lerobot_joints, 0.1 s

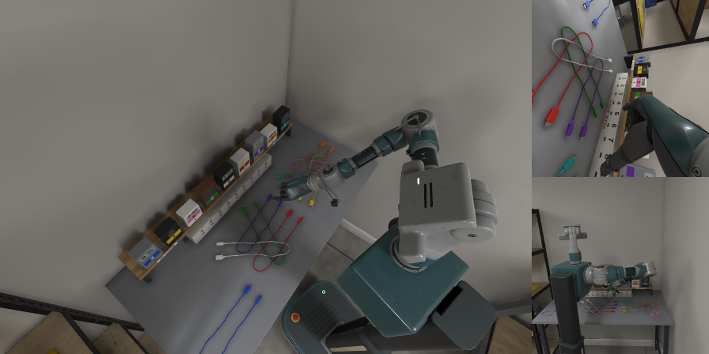R joints 89 54 -124 122 7 -24 24, 489 -65 161, 64 0 -77, 4 100 3, 72, tips 15 -12 123, 15 106 124, 6 44 75, -10 40 66, -21 39 60. Torso joints 809. Base. Camera 98 345 1119, 44 -34 -83, -61 -79 0
{"j1.pos": 89.3, "j2.pos": 53.5, "j3.pos": -123.9, "j4.pos": 122.5, "j5.pos": 6.5, "j6.pos": -23.8, "j7.pos": 24.2, "grip.pos": 75, "thumb_x.pos": 15.1, "thumb_y.pos": -12.3, "thumb_z.pos": 123.0, "index_x.pos": 15.4, "index_y.pos": 105.5, "index_z.pos": 123.8, "middle_x.pos": 5.9, "middle_y.pos": 43.9, "middle_z.pos": 74.7, "ring_x.pos": -10.1, "ring_y.pos": 40.2, "ring_z.pos": 66.5, "little_x.pos": -21.1, "little_y.pos": 39.4, "little_z.pos": 59.7, "t1.pos": 809.4, "forward.pos": 0.0, "left.pos": 0.0, "turn_left.pos": 0.0}

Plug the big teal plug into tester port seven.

{"j1.pos": 88.4, "j2.pos": 55.1, "j3.pos": -125.2, "j4.pos": 123.0, "j5.pos": 4.5, "j6.pos": -21.9, "j7.pos": 22.2, "grip.pos": 75, "thumb_x.pos": 14.9, "thumb_y.pos": -12.0, "thumb_z.pos": 123.1, "index_x.pos": 15.7, "index_y.pos": 105.6, "index_z.pos": 124.2, "middle_x.pos": 5.8, "middle_y.pos": 43.0, "middle_z.pos": 75.2, "ring_x.pos": -10.2, "ring_y.pos": 40.2, "ring_z.pos": 66.6, "little_x.pos": -20.8, "little_y.pos": 39.3, "little_z.pos": 59.6, "t1.pos": 809.4, "forward.pos": 0.1, "left.pos": -0.1, "turn_left.pos": 0.0}
